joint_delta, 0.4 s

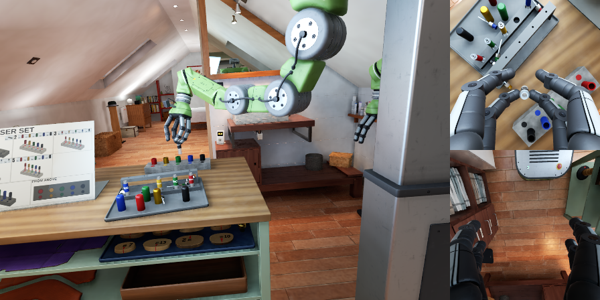R joints -9 -58 96 79 107 162 26, 356 -155 128, 0 0 -100, 0 100 0, 126, tips 18 -74 147, 18 74 147, -18 74 147, -18 -74 147. L joints 43 29 48 36 37 -150 -121, 407 633 168, -31 25 -92, 65 76 -1, 29, tips 18 23 146, 18 -23 146, -18 -14 147, -18 13 147. Torso joints 723. Base. Camera -585 448 369, 97 -1 -25, -3 -100 -7

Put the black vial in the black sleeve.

R499499500501500500500500 L402579440458474538497499t500499500i500500500m500507498r500493498 B500500500
